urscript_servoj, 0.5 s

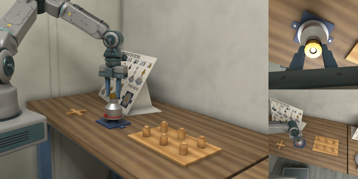R joints -38 52 -73 116 59 61 99, 493 -114 929, 1 0 -100, 29 -96 0, 34. Torso joints 524. Base. Camera -319 -883 1201, 76 61 -22, 63 -77 3
servoj([-0.6545, 0.8994, -1.2711, 2.0197, 1.0247, 1.0687, 1.7293])
rq_move(176)
set_torso([0.524])
set_base([0.000, 0.000, 0.0000])

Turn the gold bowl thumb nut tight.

servoj([-0.6496, 0.8959, -1.2656, 2.0148, 1.0223, 1.0787, 1.7240])
rq_move(152)
set_base([0.000, 0.000, 0.0007])
